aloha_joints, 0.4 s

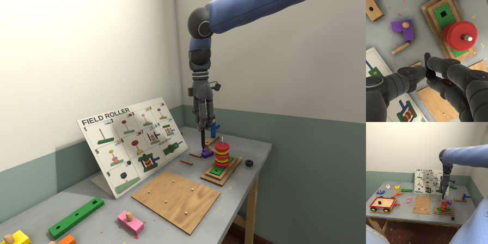R joints 121 11 -113 98 -69 27 -11, 737 77 185, 1 0 -100, -99 -13 -1, 0, tips 0 -12 176, 15 10 178, -15 11 178. Torso joints 569. Base. Camera 124 276 423, 93 -19 -32, -22 -97 -7
[2.115, 0.194, -1.969, 1.715, -1.212, 0.472, -0.196, 0.00, 0.000, -0.012, 0.176, 0.015, 0.010, 0.178, -0.015, 0.011, 0.178, 0.569, 0.000, 0.000, 0.000]

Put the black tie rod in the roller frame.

[2.111, 0.225, -1.930, 1.877, -1.197, 0.428, -0.108, 0.00, 0.000, -0.008, 0.174, 0.015, 0.006, 0.176, -0.015, 0.007, 0.177, 0.568, 0.000, 0.000, 0.000]
